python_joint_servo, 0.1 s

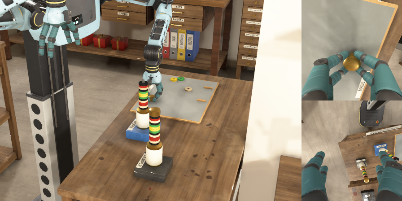R joints 171 81 -138 114 -67 115 123, 343 -378 452, 0 0 -100, 0 100 0, 112, tips 19 -66 131, 19 66 131, -19 66 131, -19 -66 131. L joints 75 47 -118 112 63 -60 98, 357 175 26, 0 0 -100, -93 -38 0, 9, tips 20 12 129, 19 -13 129, -19 -12 130, -19 15 130. Torso joints 869. Base. Camera 1265 -1345 953, -45 76 -47, 85 52 1
right.servo_j([2.982, 1.417, -2.408, 1.991, -1.166, 2.012, 2.152])
right.gripper.move(0.112)
right.move_thumb(0.019, -0.066, 0.131)
right.move_index(0.019, 0.066, 0.131)
right.move_middle(-0.019, 0.066, 0.131)
right.move_ring(-0.019, -0.066, 0.131)
left.servo_j([1.314, 0.812, -2.056, 1.955, 1.100, -1.040, 1.704])
left.gripper.move(0.009)
left.move_thumb(0.020, 0.012, 0.129)
left.move_index(0.019, -0.013, 0.129)
left.move_middle(-0.019, -0.012, 0.130)
left.move_ring(-0.019, 0.015, 0.130)
torso.move(0.869)
base.move(0.000, 0.000, 0.000)

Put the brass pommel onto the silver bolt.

right.servo_j([2.983, 1.419, -2.408, 1.991, -1.167, 2.013, 2.152])
left.servo_j([1.356, 0.830, -2.030, 2.008, 1.137, -1.090, 1.706])
left.gripper.move(0.000)
left.move_thumb(0.018, -0.004, 0.122)
left.move_index(0.019, 0.013, 0.115)
left.move_middle(-0.019, 0.014, 0.115)
left.move_ring(-0.019, -0.013, 0.115)
